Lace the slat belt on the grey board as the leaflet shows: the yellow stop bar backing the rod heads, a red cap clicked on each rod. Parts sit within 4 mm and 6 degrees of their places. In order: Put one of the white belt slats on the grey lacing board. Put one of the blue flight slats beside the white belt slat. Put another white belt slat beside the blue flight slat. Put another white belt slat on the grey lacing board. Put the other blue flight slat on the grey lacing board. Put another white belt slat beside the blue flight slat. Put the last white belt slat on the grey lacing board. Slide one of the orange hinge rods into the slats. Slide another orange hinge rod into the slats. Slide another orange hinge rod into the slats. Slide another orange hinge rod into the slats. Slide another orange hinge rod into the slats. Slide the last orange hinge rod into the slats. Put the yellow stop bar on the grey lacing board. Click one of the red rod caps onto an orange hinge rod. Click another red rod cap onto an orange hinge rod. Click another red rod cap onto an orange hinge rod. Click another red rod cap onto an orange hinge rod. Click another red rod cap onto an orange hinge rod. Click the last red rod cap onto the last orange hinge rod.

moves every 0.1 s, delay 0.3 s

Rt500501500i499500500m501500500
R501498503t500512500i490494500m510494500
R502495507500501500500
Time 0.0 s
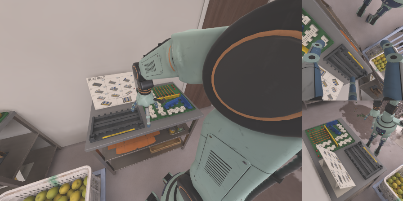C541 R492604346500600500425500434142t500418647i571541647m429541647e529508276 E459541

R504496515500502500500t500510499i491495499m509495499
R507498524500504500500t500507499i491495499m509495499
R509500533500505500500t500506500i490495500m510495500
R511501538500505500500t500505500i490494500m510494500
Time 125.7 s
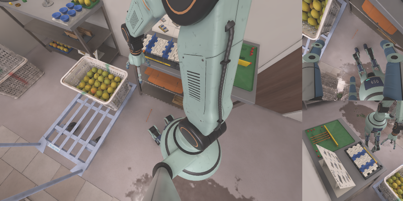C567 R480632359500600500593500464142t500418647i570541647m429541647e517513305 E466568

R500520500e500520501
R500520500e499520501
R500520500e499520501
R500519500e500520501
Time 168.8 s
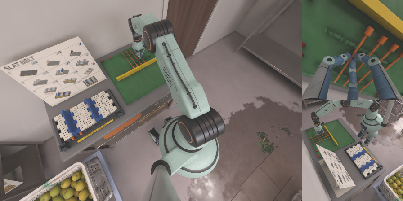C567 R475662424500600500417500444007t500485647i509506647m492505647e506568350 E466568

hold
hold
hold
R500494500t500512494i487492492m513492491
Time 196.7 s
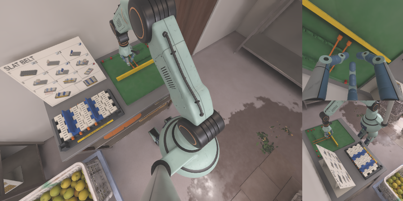C567 R458647400501600499420500440022t500481647i516510646m483509646e499548337 E466568

R500515505
R500507502
hold
hold
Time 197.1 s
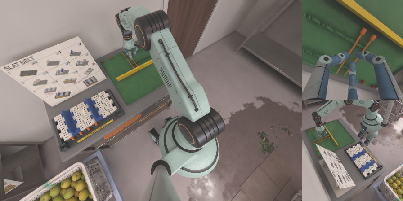C567 R460653414500600499417499444022t500481647i516510646m483509646e499560343 E466568

hold
hold
R499510500
R499519500500501499500
R500521500
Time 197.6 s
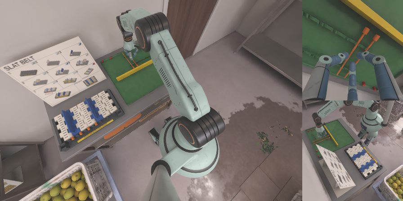C567 R460654414500600500417500444022t500481647i516510646m483509646e499560343 E466568

R500517500
R500510499
R500503500
hold
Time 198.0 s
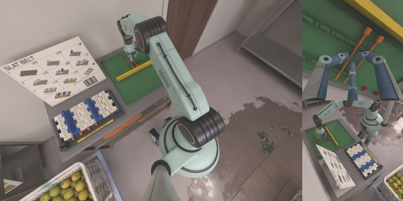C567 R460662414501600500417500444022t500481647i516510646m483509646e498565345 E466568

hold
Rt500505500i497498500m504498500
hold
Rt500505500i497498500m504498500
Rt500505500i496498500m504498500
Rt500505500i496498500m504498500
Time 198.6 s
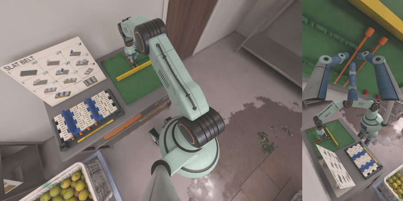C567 R460663414501600500417500444019t500483647i515509646m485508647e498565345 E466568

Rt500503500i496498500m505497500
Rt500499499i496497500m500500499
Rt500499499i496497500m499500499
hold
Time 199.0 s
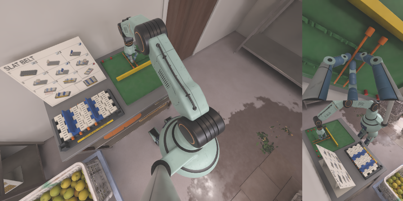C567 R460662414501600500417500444010t500488647i512507647m489507647e498565345 E466568

Rt500506498i497497497m506496498
Rt500509497i494495495m510493496
Rt500510496i492494494m512493494
Rm508494495
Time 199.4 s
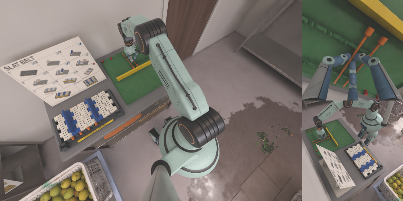C567 R460662414501600500417500444008t500487647i508506647m489507646e498565345 E466568

Rm506494496
Ri494493496
Rm505493497
hold
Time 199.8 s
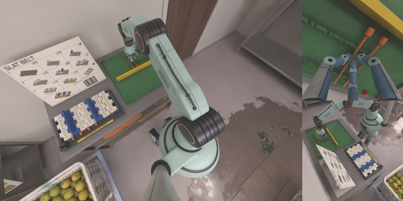C567 R460663414501600500417500444004t500488647i507506645m494506645e498565345 E466568

R500498500t500511495i493492495m507492495
R500488499t500513494i490491493m509490493
R498478495t500513493i490490492m509490492
R492476480i491490493
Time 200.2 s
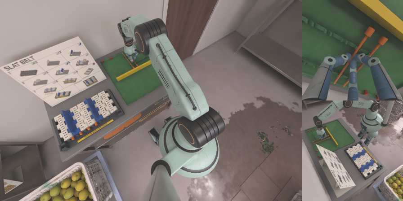C567 R460662414501600500417500444003t500488647i507505645m494505646e498565345 E466568

R485479464i488492492m512492492
R482488452
R481496444
R483499442
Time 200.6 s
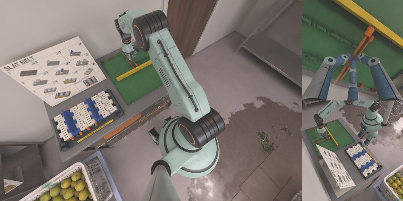C567 R457653406500600500417500444002t500488647i507505645m494505645e498553339 E466568

R485499441
R487500442
R489500441
R491500440
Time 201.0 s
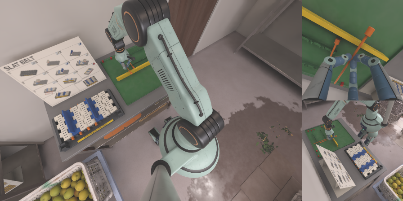C567 R449652378500600501417501444002t500489647i506505645m494505645e495539326 E466568

R492500440
R494500441
R495500441
R496499440
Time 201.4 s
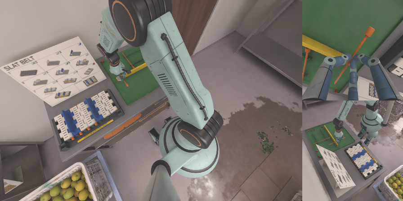C567 R445652355500600501417501444002t500489647i506505645m494505645e493530314 E466568

R497499439
R498500440
R498500439
R497500439500499500500t500512494m511490492
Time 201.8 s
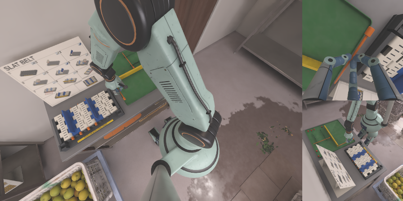C567 R443652325500600501417501444002t500489646i506505645m494505645e493523303 E466568

R497500440
R498500440
R498500440i489492492m511492492
R498500439
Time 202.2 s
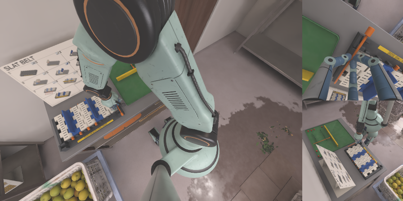C567 R442652302500600502417501444002t500488647i506505645m494505645e492519291 E466568

R497501440
R498503441
R498506446
R498513464
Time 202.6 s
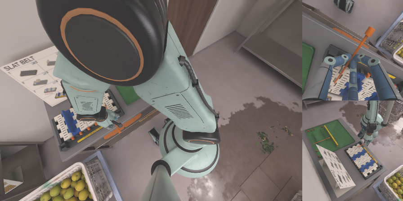C567 R441652272500600502417501444002t500488647i506505645m494505645e489518280 E466568

R499518483
R499514495
R500507499
hold
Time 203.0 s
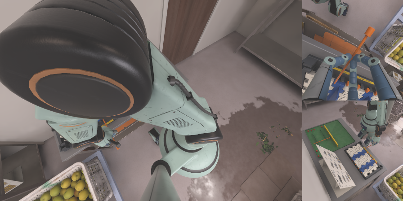C567 R441658259501600501417501444002t500488647i506505645m494505645e484521272 E466568

hold
hold
R497501504
R494502508501501501500
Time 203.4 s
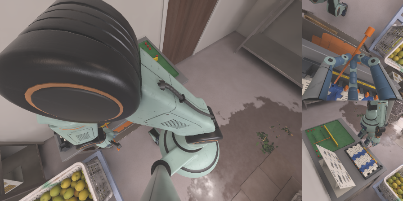C567 R441659259500600501417501444002t500488647i506505645m494505645e483522272 E466568

R493501509
R494500508
R497500505
hold
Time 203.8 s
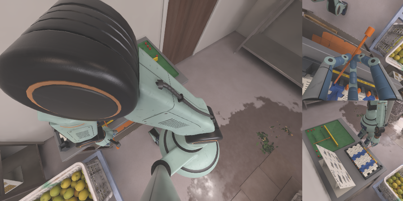C567 R439659262499600502417500444002t500488647i506505645m494505645e482522273 E466568

hold
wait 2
R495500507
R490500514
R488500517
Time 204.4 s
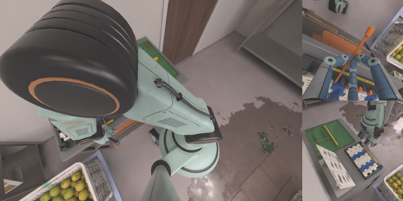C567 R438659263499600502417500444002t500488647i506505645m494505645e482523274 E466568

R487500518
R488500518
R488500518
R488500518
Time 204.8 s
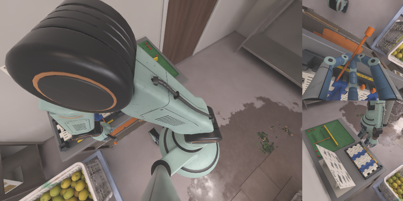C567 R434659269500600502417500444002t500488647i506505645m494505645e480524277 E466568

R489500516
R493500509
hold
R500500500
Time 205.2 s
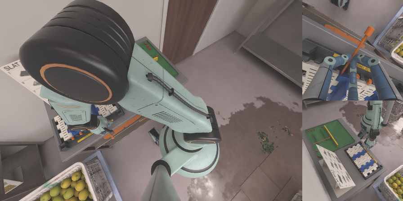C567 R429659277500600501417501444002t500488647i506505645m494505645e479526280 E466568

hold
Rt500510495i492494494m508493494
Rt500503498i497498498m503498498
R501500499t500499500i501500500m499500500
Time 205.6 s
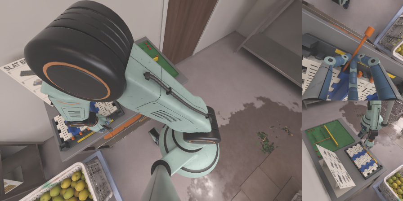C567 R428659278499600502417500444002t500488647i506505645m494505645e479527281 E466568

Rt500497500i503501500m497501500
R501498499t500495500i504502500m496502500
R502489496500498500500t500493500i508504501m491504501
R505482490500495500500t500495500i507503501
R513486475499485500500t500498500i505502501m494502501
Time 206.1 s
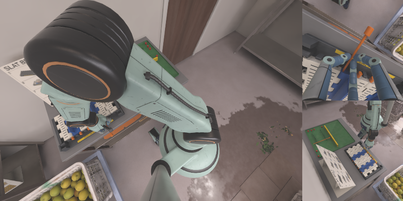C567 R428659278499600502417501444009t500485647i509506645m492507645e479526281 E466568

R520495461499475499500
R523499455500471499500t500501500
R522501457499472499500
R515510471499479499500
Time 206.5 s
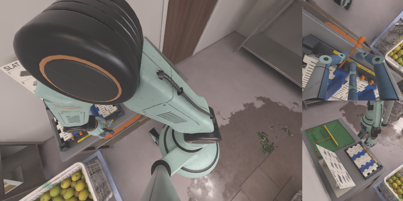C567 R434654265499600501435501424022t500480647i515509646m484510646e484521276 E466568

R505517489499489499500
R493513508
R485505522
R482501528500500500500
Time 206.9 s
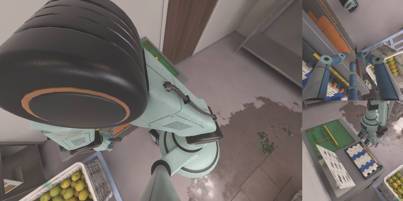C567 R439658255500600500457500410021t500481647i516510646m484510646e483522270 E466568

R481500529
R480500528
R481500528
R483500525
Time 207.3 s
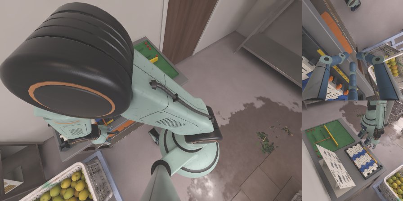C567 R431659267501600500457500410021t500481647i516510646m484510646e480525275 E466568

R486500520
R490500514
R494500510
R496499505
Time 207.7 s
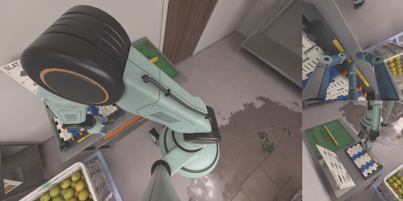C567 R425659276501600500457500410021t500481647i516510646m484510646e477528280 E466568

R499499501
R502495497
R503490495
R503486496
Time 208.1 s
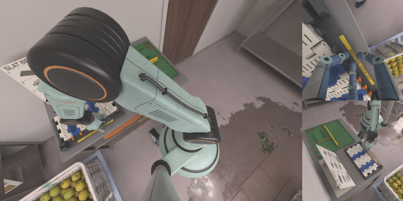C567 R423659279501600500457500410021t500481647i516510646m484510646e477529281 E466568

R502486497
hold
R500498499
hold
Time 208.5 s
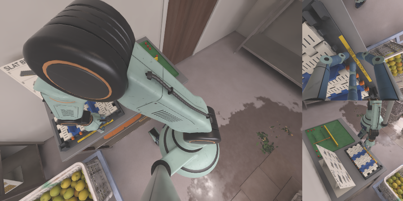C567 R424653277500600500457500410021t500481647i516510646m484510646e480525280 E466568

hold
R503496509500502500500
R507493520500504500500
R512495534500508500500
R517499546500511500500
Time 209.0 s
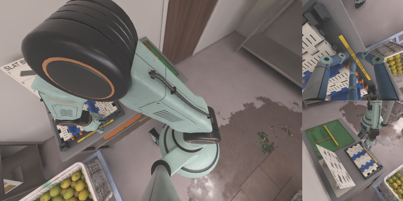C567 R425652279500600500456501410021t500481647i516510646m484510646e481524281 E466568

R520500553500512500500
R520500555500513500500
R520500555500513500500
R519500556501512500500
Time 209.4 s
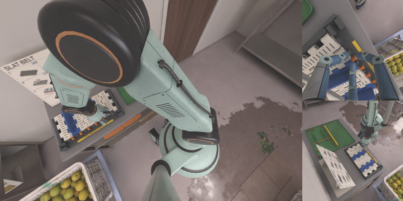C567 R430651294500600500445500416021t500481647i516510646m484510646e487522289 E466568

R519500557501511500500
R517500557501510499500
R516500557501509499500
R514500556501508500500
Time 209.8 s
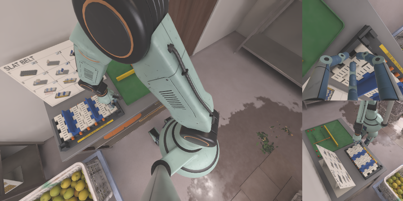C567 R439651318500600500430499428021t500481647i516510646m484510646e492522300 E466568

R513500558501507500500
R511500559501506500500
R509500557501505500500
R508500558501504500500
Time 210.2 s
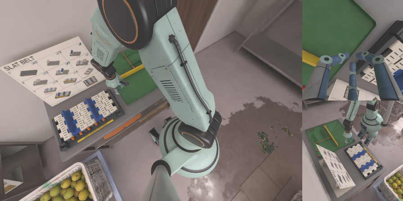C567 R446651343500600500421500438021t500481647i516510646m484510646e494526311 E466568

R507500558
R505501559
R504501558
R504500558
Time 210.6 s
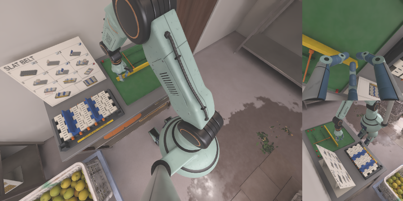C567 R450651372500600500417500444021t500481647i516510646m484510646e496534322 E466568

R504500557
R503502552
R502506537
R501509521
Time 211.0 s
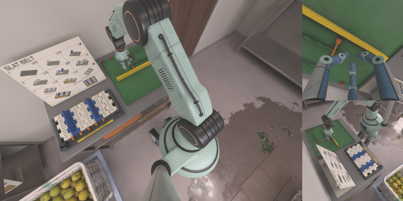C567 R452651397500600500417500444021t500481647i516510646m484510646e496548334 E466568

R500507509
R500504504
hold
R500500501500500500500
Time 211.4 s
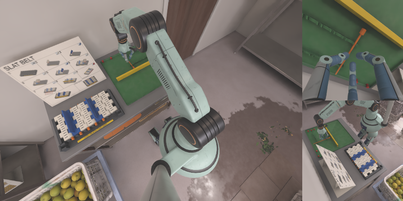C567 R453653408500600500417500444021t500481647i516510646m484510646e496559341 E466568

hold
hold
R500509499
R500519500500501500500
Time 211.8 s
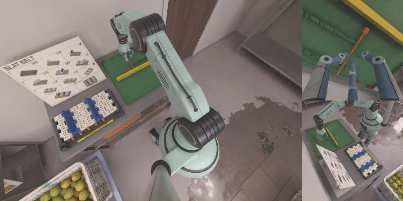C567 R453654409500600500417500444021t500481647i516510646m484510646e496559341 E466568

R499521500
R500517500
R500509500
R500504500
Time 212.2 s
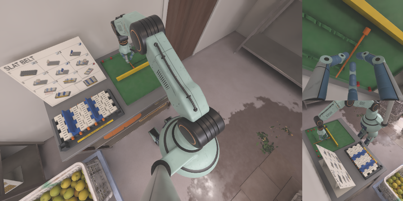C567 R453659409500600500417500444021t500481647i516510646m484510646e495563342 E466568

hold
hold
Rt500506499i497498500m504497500
Rt500506499
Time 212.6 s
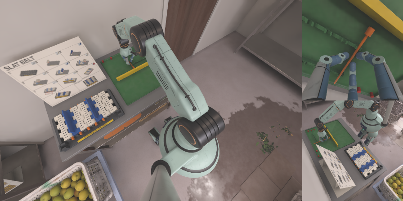C567 R453663409500600500417500444021t500481647i516510646m484510646e495564342 E466568

Rt500505500i497498500
Rt500504500i497498500m504498500
Rt500504500i497498500m504498500
Rt500499500i496498500m502499500
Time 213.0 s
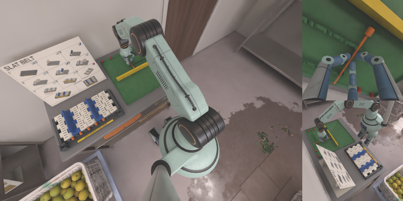C567 R453663409500600500417500444013t500487646i513508646m487507647e495564342 E466568

Ri496497500m499500500
Ri496497500
Rt500501499i499499499m502499499
Rt500506498i496497497m506496497
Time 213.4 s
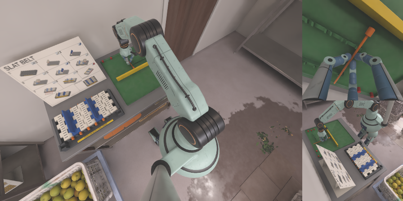C567 R453663409500600500417500444010t500486647i510506647m489507647e495564342 E466568

Rt500509497i493495495m510494495
Rt500509496i492494495m510494495
Ri492494495m508494495
Ri492494495
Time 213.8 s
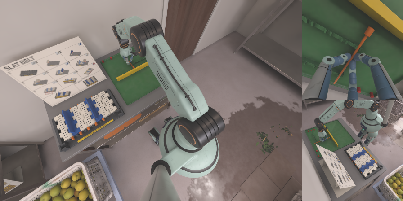C567 R453663409500600500417500444005t500488646i508506646m492506646e495564342 E466568

hold
hold
R500487499t500511495i489492493m510492494
R500474496t500512494i489492492m511492493
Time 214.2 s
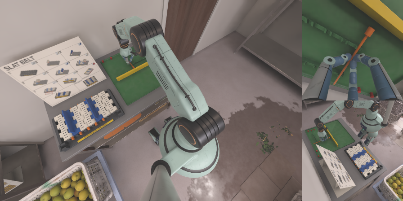C567 R453663409500600500417500444003t500488646i507505645m494505645e495564342 E466568

R500468482i488492492
R500469465m511492492
R499479450
R499492441
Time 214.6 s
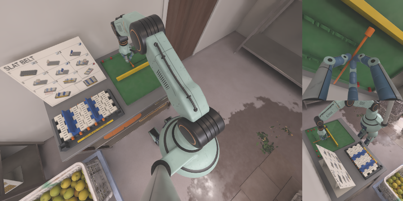C567 R453654405500600500417500444002t500488646i506505645m494505645e496556339 E466568

R499499439
R499499438499500499500
R499499438
R500500437
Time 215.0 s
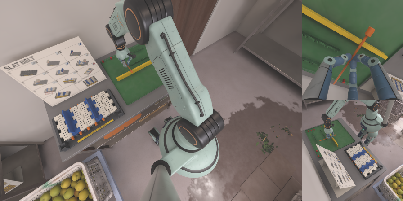C567 R452648382500600501417500444002t500488646i506505645m494505645e497537326 E466568

R500500438
R499500439
R499500439
R499500437
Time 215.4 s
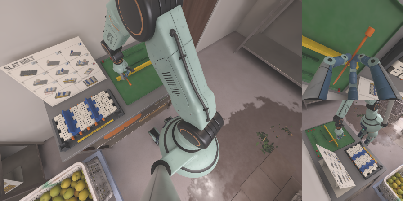C567 R452648354500600501417501444002t500488646i506505645m494505645e498525313 E466568

R499500437
R499500438
R499500438
R499500438
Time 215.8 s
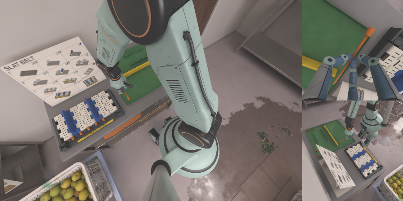C567 R452648327500600501417501444002t500488646i506505645m494505645e499518301 E466568

R499500438
R499500438
R499500437
R499501439499499500500
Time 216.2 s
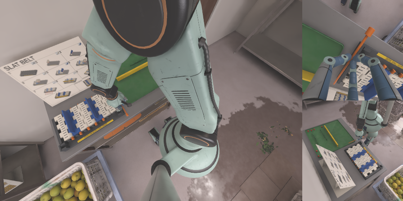C567 R452648300500600501417501444002t500488646i506505645m494505645e499514290 E466568

R499508445
R499517454
R498523471
R499523488
